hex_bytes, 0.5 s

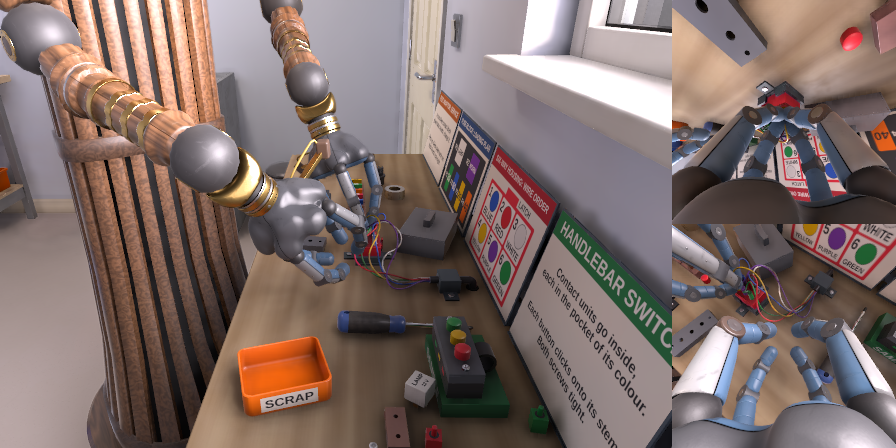R 2 369 676, 58 70 43, 2 51 -86, 36, tips 0 -28 178, 28 0 179, 0 28 178, -28 0 179. L 44 391 835, 35 88 -32, 2 34 94, 2, tips 0 10 178, 10 -1 179, -2 -11 178, -12 1 179. Base. Camera 1275, -1 43 90, 100 1 0

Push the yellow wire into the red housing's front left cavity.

804808805800800800D028008008008008008008008008008008008007E37EA7A2800800800FFF80084081384D8058177FC7B58177B0800813800800800
